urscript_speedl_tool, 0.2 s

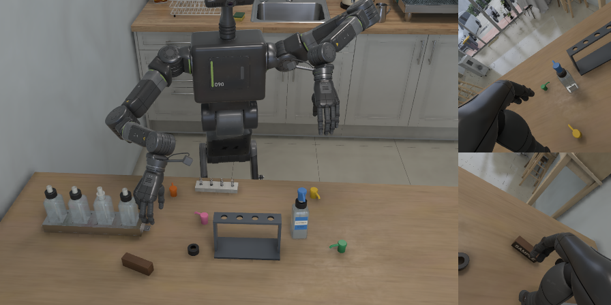R -255 1004 1104, 0 100 1, -38 1 -92, 56, tips 15 11 124, 24 83 125, 6 83 125, -10 40 66, -21 39 59. L 281 828 1345, 0 100 0, -7 0 100, 96, tips 15 12 123, 21 -106 124, 4 -106 125, -13 -107 122, -28 -104 102. Base. Camera 2014, -1 57 82, 100 2 0

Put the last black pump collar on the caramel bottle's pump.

speedl(in_tool([0.223, -0.021, 0.143, -0.03, 0.00, -0.56]), a=5) # right
rq_move(106) # right
set_thumb([0.000, 0.000, 0.000]) # right
set_index([0.000, 0.000, 0.000]) # right
set_middle([0.000, 0.000, 0.000]) # right
set_ring([0.000, 0.000, 0.000]) # right
set_little([0.000, 0.000, 0.000]) # right
speedl(in_tool([0.000, 0.000, 0.000, 0.00, 0.00, 0.00]), a=5) # left
rq_move(0) # left
set_thumb([0.000, 0.000, 0.000]) # left
set_index([0.000, 0.000, 0.000]) # left
set_middle([0.000, 0.000, 0.000]) # left
set_ring([0.000, 0.000, 0.000]) # left
set_little([0.000, 0.000, 0.000]) # left
set_base([0.000, 0.000, 0.00])
